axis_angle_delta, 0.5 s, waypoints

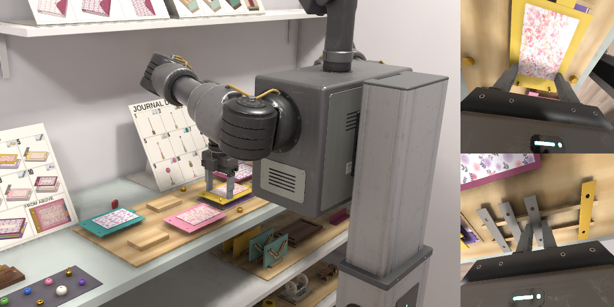R 432 -310 853, 0 0 -100, 5 -100 0, 19. L 461 -48 866, 0 0 -100, -100 -5 0, 74. Base. Camera -556 945 1466, 66 -68 -32, -71 -70 1

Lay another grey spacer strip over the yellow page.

right position: 0.0 0.5 2.1; rotation: -0.25 -0.80 0.55 0.3; gripper: 1.4
left position: 0.0 0.1 -1.4; rotation: 0.64 0.75 -0.14 0.3; gripper: 8.9
base: 0.0 0.0 0.0
